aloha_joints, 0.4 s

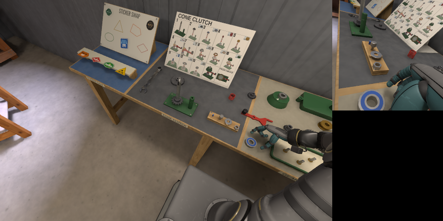R joints 16 28 -11 111 55 65 -98, 415 -25 859, -30 30 -90, 71 71 0, 42, tips 13 2 105, 12 76 105, 5 37 62. Torso joints 499. Base. Camera 1 194 1459, 48 28 -83, 50 -87 0
[0.272, 0.493, -0.197, 1.938, 0.960, 1.143, -1.704, 0.52, 0.013, 0.002, 0.105, 0.012, 0.076, 0.105, 0.005, 0.037, 0.062, 0.499, 0.000, 0.000, 0.000]

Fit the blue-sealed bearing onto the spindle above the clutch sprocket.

[0.268, 0.526, -0.170, 1.996, 1.009, 1.071, -1.773, 0.53, 0.013, 0.001, 0.105, 0.012, 0.077, 0.105, 0.005, 0.037, 0.063, 0.499, 0.000, 0.000, 0.000]
